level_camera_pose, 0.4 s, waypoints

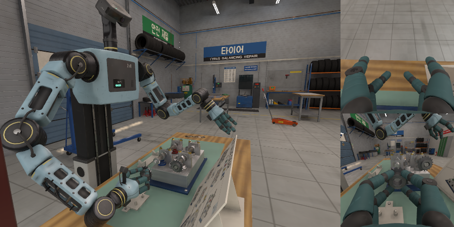R -113 356 633, 41 -1 91, 91 2 -41, 12, tips 19 -13 131, 19 15 131, -19 15 130, -19 -13 131. L 295 218 818, 65 71 -27, -39 2 -92, 112, tips 19 66 131, 19 -66 131, -19 -22 132, -19 23 131. Base. Camera 463, 0 17 99, 100 1 0
R472589408541499591591502459012t500500500i500500500m500500500r500500500 L574555454565571473461502408112t500500500i500500500m500500500r500500500 B500500500

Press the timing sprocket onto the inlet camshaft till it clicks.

R477587421541498591591507459000t500508497i500487494m500489495r500512495 L574555455t500500499
